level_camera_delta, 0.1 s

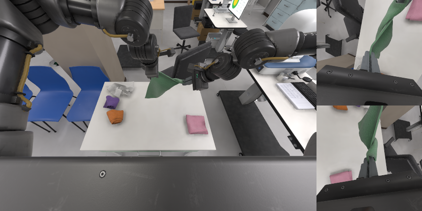R 141 403 395, -44 79 43, -7 -50 86, 3. L -10 363 428, 17 87 47, 1 47 -88, 3. Base. Camera 1542, 0 85 53, 100 0 0

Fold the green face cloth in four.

R501500500500500500497 L501500500500500500497 B500500500
